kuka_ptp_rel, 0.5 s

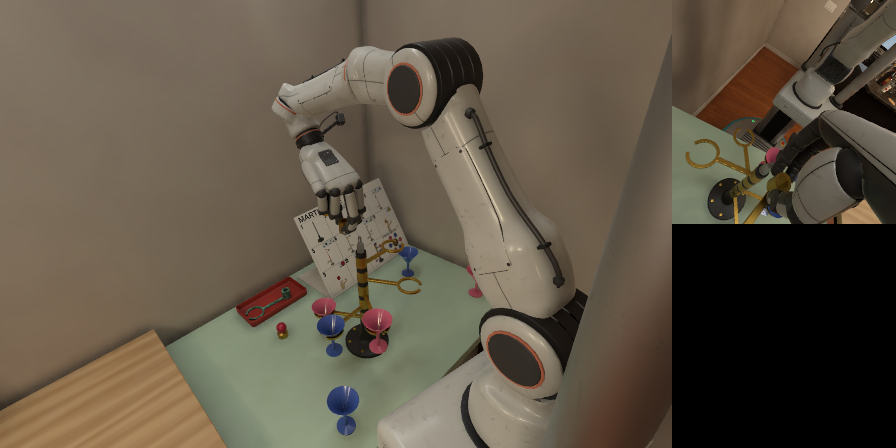R joints -3 28 77 -55 139 127, 553 0 384, 7 -2 -100, -100 -7 -7, 18, tips 22 47 176, 33 85 178, 9 87 178, -15 61 80, -31 60 72. Torso joints 576. Base. Camera -106 367 790, 78 -41 -48, -51 -86 -9

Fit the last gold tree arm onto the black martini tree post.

PTP_REL {A1 2.88, A2 -4.32, A3 6.08, A4 4.36, A5 -3.21, A6 5.37}
GRIP(3.3)
